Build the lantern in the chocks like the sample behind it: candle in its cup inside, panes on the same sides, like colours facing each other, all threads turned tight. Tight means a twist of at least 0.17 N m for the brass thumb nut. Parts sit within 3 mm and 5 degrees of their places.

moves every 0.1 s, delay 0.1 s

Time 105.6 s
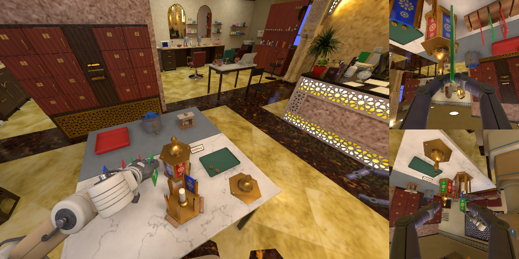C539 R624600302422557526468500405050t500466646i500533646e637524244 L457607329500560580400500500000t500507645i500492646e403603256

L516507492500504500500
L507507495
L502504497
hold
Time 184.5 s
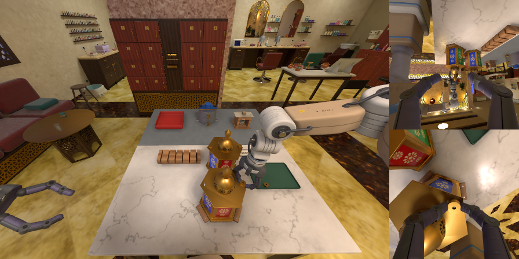C539 R549631322495600500567503426017t500483645i500516646e599537308 L407600287579557522473500596049t500533646i500468647e357545215

R501498499497555501500
R501499499497555501500e500503500
R501499499497554500500 Le500501502
R501499499497554500500
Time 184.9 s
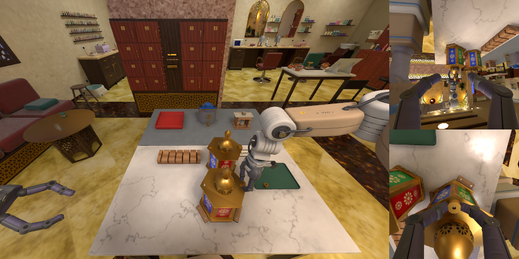C539 R549632322495600500490499401017t500483645i500517646e600540308 L407601288579557522473500596049t500533646i500468647e357546215

R501498499497553500500t500522490i500468483
R501499499498546500500e500500501
R501499499499534500500e497492501
R501499499499519500500
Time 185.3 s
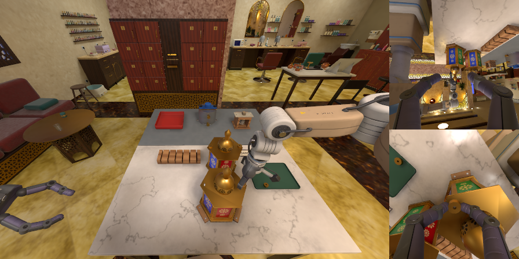C539 R549631322495600500426496433017t500484645i500517646e600542308 L407600288579557522473500596049t500533646i500468647e357546215

Rt500520491i500469484
hold
hold
R501498499500498501500t500511496i500483493
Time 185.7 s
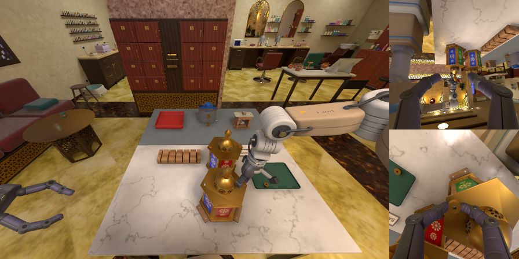C539 R549631322495600500419496441017t500484645i500517646e600539308 L407600288579557522473500596049t500533646i500468647e357546215

R500498499500495501500t500501500i500499500
R500496499501487500500t500498500i500502500
R500494499502476500500t500496500i500504500
R501491498502461500500
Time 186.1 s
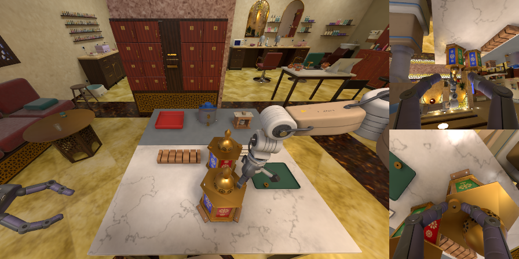C539 R549630322495600500429497430021t500481646i500519647e600539308 L407600288579557522473500596049t500533646i500468647e357546215

R501489498502449500500e500487499
R501492499503444500500t500499500i500502500e497488500
R502496499503442500500t500498500e498492500
R502499499503443500500e499494500
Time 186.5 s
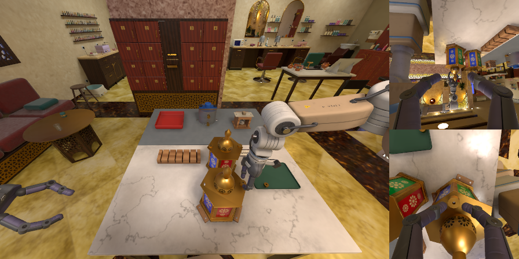C539 R549627322495600500498500400027t500479646i500522647e599535308 L407600288579557522473500596049t500533646i500468647e357546215

R501499499503443500500
R501499499503444500500
R501499499503444500500
R502499499503443500500
